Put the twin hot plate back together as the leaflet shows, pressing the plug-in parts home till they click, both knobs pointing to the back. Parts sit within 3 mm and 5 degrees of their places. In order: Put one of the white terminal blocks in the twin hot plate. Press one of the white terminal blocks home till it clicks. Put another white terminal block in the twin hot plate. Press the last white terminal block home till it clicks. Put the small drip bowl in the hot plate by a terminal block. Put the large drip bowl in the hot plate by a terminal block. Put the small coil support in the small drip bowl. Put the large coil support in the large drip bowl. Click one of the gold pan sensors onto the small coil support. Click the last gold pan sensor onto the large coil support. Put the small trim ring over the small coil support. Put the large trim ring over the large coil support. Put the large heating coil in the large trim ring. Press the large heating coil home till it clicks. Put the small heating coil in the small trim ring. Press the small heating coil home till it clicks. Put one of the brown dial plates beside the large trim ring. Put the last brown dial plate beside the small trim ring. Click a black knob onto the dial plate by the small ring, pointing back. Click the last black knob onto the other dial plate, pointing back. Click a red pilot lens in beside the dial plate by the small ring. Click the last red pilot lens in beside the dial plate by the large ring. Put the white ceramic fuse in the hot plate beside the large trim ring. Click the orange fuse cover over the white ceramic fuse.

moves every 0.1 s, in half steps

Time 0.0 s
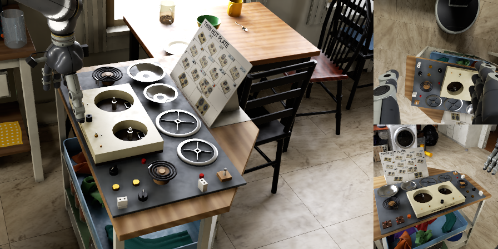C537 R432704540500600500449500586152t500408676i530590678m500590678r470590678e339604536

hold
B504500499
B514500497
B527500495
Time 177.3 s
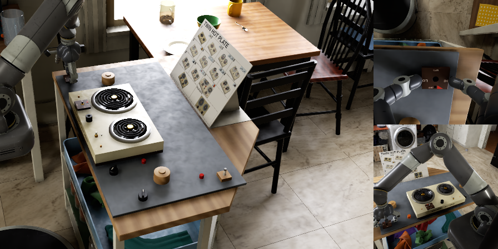C537 R398797715498600504462496593050t500462659i530625657m500535661r470625657e416671633

hold
Rt500499505m500499500
Rt500501506i500497503m500497500r500497503
Ri500494505r500494505
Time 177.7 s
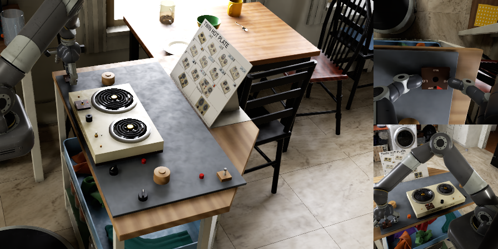C537 R398797715498600505462495592048t500462661i530624658m500533660r470624657e417671632

R500502500t500504498i500493506m500494498r500493506
Rt500504496i500494505m500493498r500494505
R500502500t500505496i500493505r500493506
Ri500494505m500492498r500493505
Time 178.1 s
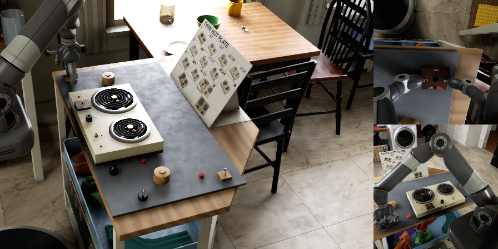C537 R398797715498600505462495592047t500463660i530616665m500533661r470616664e417671632

Ri500493505
R500500500i500493505
R500496500i500495503m500491497r500501499
R500490500t500505499i500496502r500502498
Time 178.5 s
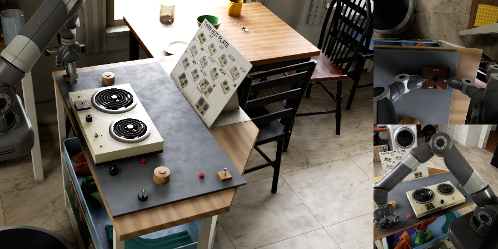C537 R398796715498600505462495592046t500463659i530608670m500532661r470606672e416671632

R500478500t500505498i500497502m500491497r500503498
R500466500i500495503
R500470500
R500482500i500498501r500503498
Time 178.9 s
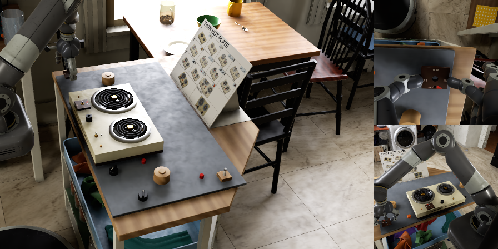C537 R398790715498600505462495592046t500463660i530603673m500532661r470605672e416668630

R500492500i500498501
hold
hold
hold
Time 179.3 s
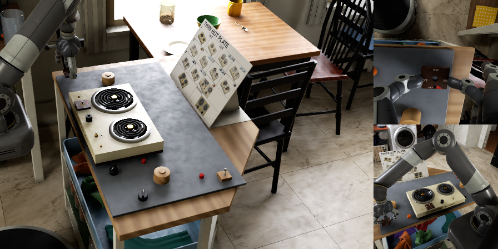C537 R398789715498600505462495592046t500463660i530601674m500532661r470605672e415667630

R506486485
R513472468
R522460443
R529456425497500500500
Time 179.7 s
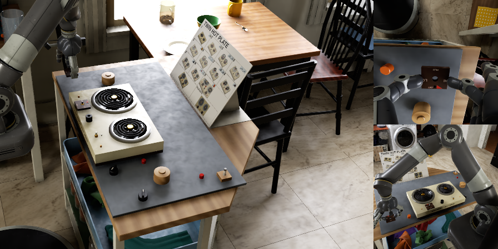C537 R401783706498600505462494592046t500463660i530601674m500532661r470605672e415661622

R532452413
R534452409e493450412
R536456405
R537460404
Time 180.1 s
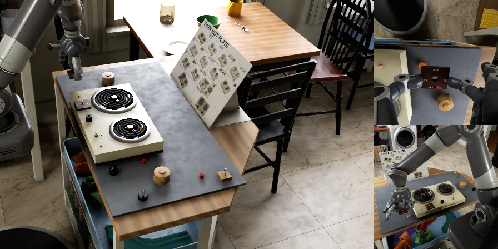C537 R409773686498600505462495592046t500463660i530601674m500532661r470605672e413650603

R536464402496500501500
R536468402
R538472401496500501500
R538476401e417460450
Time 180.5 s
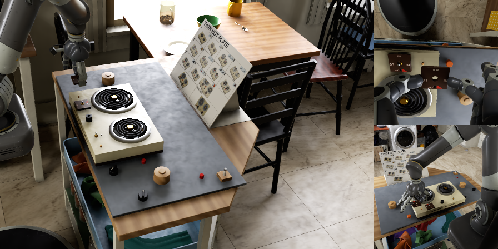C537 R417766664498600504462496592046t500463660i530601674m500532661r470605672e403640585

R536482402e397462467
R536484402497500500500
R540492397
R541498396496500501500
